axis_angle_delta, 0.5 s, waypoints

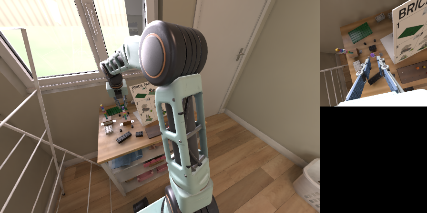R 598 90 194, 36 -2 -93, -6 -100 0, 25. Base. Camera -1 99 596, 72 -33 -60, -42 -91 0

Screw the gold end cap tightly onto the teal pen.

position: -8.3 -16.2 -7.0; rotation: -0.09 -0.17 -0.98 25.3; gripper: 2.2
base: 0.0 0.0 0.0
